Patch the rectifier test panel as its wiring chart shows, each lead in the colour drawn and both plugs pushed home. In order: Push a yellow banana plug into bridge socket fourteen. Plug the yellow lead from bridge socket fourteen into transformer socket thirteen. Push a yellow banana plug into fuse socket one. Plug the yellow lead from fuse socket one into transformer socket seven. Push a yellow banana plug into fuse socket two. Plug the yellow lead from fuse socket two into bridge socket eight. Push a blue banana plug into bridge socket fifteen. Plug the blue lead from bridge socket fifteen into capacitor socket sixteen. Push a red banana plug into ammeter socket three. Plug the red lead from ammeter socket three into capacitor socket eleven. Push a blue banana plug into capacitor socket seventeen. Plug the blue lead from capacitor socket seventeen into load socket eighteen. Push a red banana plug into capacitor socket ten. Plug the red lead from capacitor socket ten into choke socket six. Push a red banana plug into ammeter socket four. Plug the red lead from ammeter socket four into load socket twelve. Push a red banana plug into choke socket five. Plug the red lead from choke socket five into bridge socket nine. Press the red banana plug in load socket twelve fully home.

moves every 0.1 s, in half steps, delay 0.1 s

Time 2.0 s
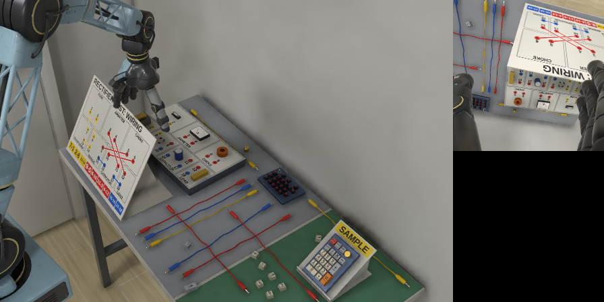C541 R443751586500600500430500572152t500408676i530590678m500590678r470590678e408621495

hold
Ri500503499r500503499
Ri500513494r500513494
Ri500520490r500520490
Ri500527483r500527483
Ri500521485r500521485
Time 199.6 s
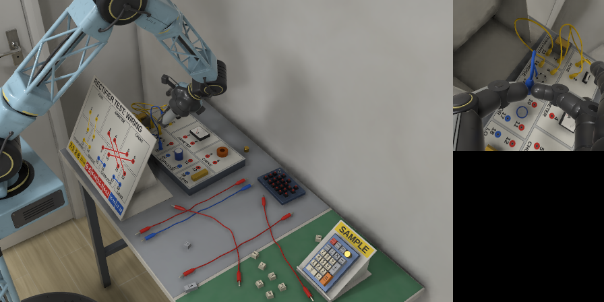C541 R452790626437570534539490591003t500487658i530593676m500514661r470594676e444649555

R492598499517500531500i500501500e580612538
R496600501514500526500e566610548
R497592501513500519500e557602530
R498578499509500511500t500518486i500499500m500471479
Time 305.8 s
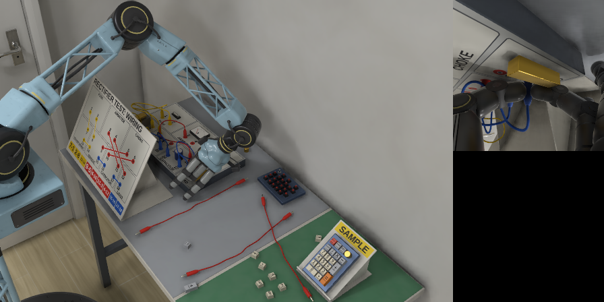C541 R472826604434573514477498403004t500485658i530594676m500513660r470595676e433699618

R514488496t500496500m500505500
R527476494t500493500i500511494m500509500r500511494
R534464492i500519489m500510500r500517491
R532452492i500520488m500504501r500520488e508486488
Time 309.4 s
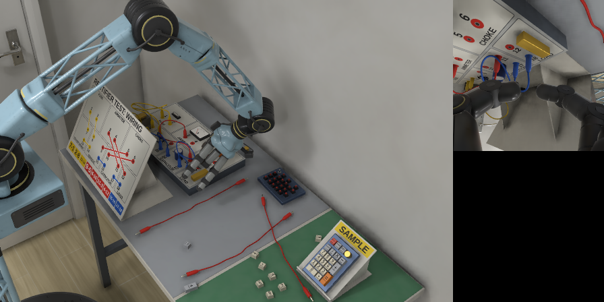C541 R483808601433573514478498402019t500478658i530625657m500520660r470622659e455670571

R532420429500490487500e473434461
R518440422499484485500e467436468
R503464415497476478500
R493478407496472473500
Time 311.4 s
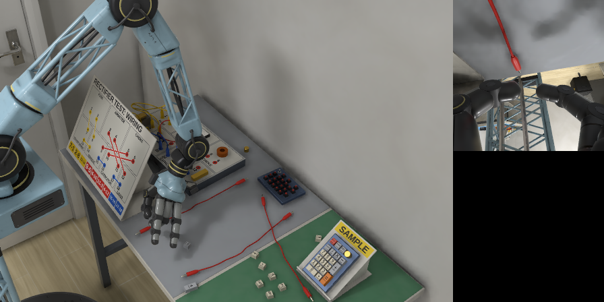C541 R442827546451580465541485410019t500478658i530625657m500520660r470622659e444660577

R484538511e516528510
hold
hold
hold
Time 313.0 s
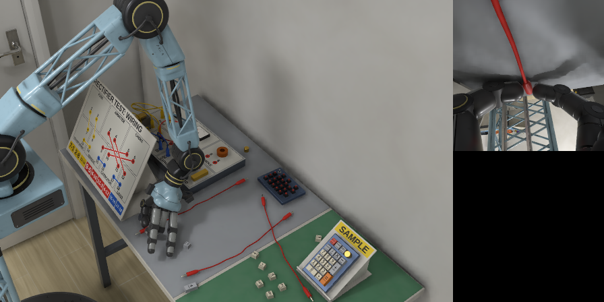C541 R440836548452580465541486410008t500482657i530625657m500514660r470621660e449667579

Rt500502501m500495500
Rt500498501m500499500
Rt500505497i500497503m500489493r500502498
Rt500512493i500493506m500479485r500499501
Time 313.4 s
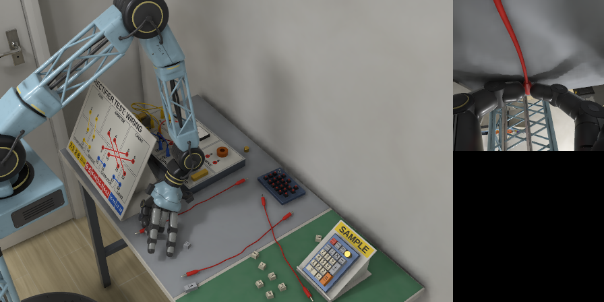C541 R440836548452580465541486410004t500483656i530624657m500511660r470620661e449667579

Rt500517490i500493506m500472479r500495504
Ri500492506r500493505
R501500498t500518489i500492506m500471479r500492506
Ri500492506r500492505
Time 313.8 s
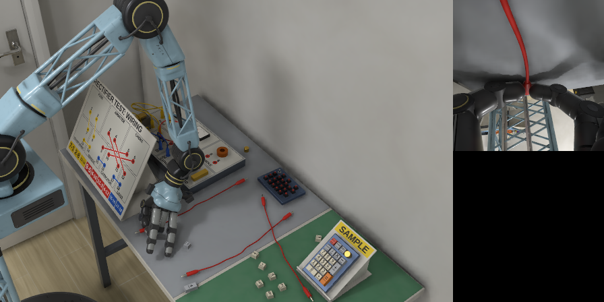C541 R441836548452580465541486410004t500483657i530616664m500511660r470613666e449667579

R500498500i500492505r500492505
R500492500i500492505r500493504
R500484500i500492505r500493504
R500472500i500492505r500493504
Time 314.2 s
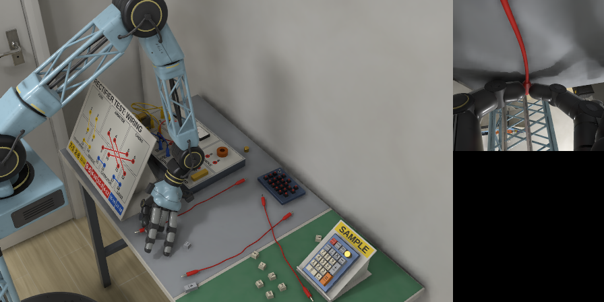C541 R441834548452580465541485410003t500484657i530608669m500510660r470604672e448666579

R498464499t500516490i500492505m500475482r500493503
R498472499t500513493i500492505m500480487r500493503
Rt500509495i500491504m500485491r500493503
Ri500494503m500486492r500494502
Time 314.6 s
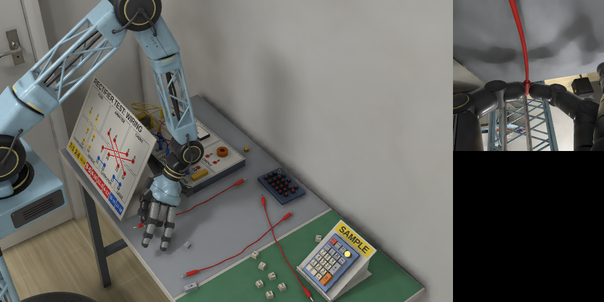C541 R440829548452580465541485410003t500484658i530598675m500510660r470595676e445661578

Ri500496502r500497501
Ri500497501r500500499
hold
R509490492
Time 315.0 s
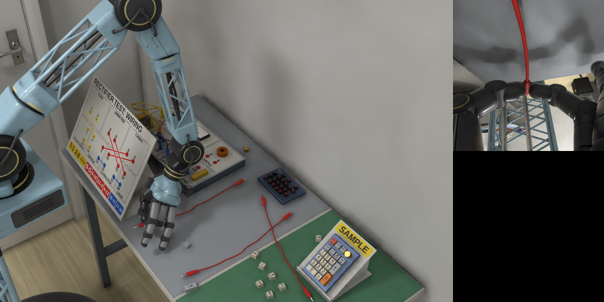C541 R440829548452580465541485410003t500484658i530593677m500510660r470592677e445662578

R524464472505496497500i500501499r500502500
R537440460512488496500
R541430461520478498500m500485491
R540430475523470501500t500511493i500501500m500482489e472432427
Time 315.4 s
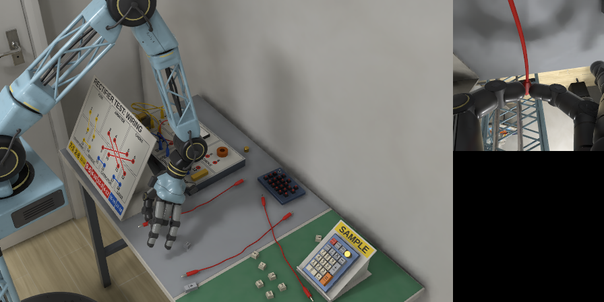C541 R447819541456584468547491412003t500484658i530594676m500510660r470595676e441652569

R544432489522466503500t500513491m500479486e470438433
R547432497522464503500t500515490m500477484e467444440
R551432505520464503500t500517489m500474481e467452449
R556434510520464503500t500519487m500472478e467458453
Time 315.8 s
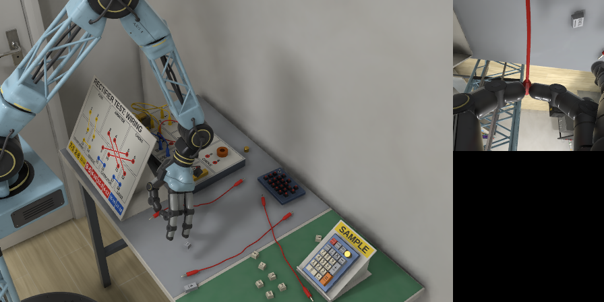C541 R456806541462588471568505426003t500484658i530595676m500510660r470594676e435640556

R561436514520464503500m500472479
R563438521520464503500
R566438524518464502500
R568440529519464500500
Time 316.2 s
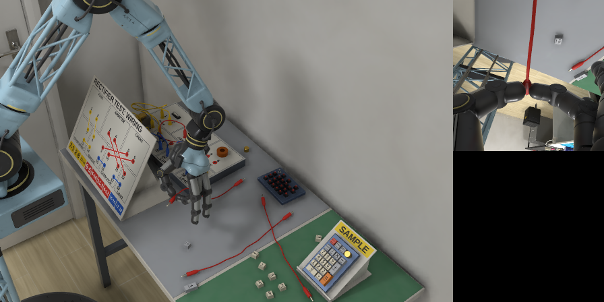C541 R469793544468591475584515448003t500484658i530595676m500511660r470594676e429633548

R572442531517464499500
R571442532517464499500
R572444537517462499500
R573446539517462499500
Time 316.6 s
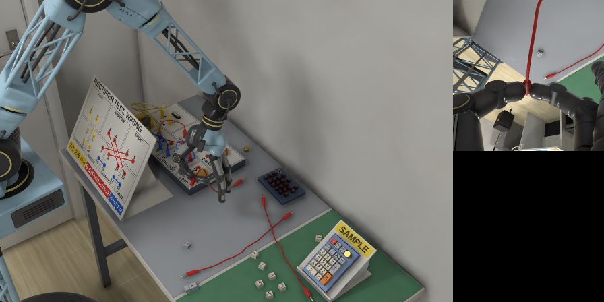C541 R483781551474594479594520473003t500484658i530595676m500511660r470594676e427631544

R573448539515462499500
R572450543514462496500
R570452543514462496500
R568454544514462496500e511506485
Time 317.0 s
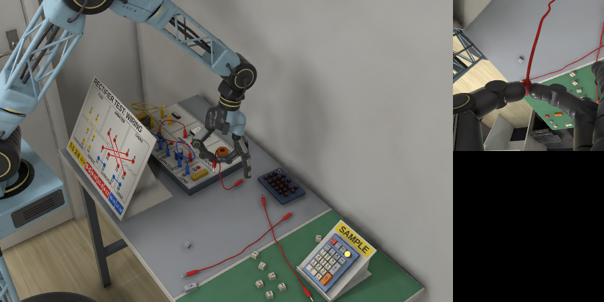C541 R498771560481596482598520502003t500484658i530595676m500511660r470594676e427631542

R568458544514460496500
R564460543512460496500
R559460543512460496500
R555462544510462495500
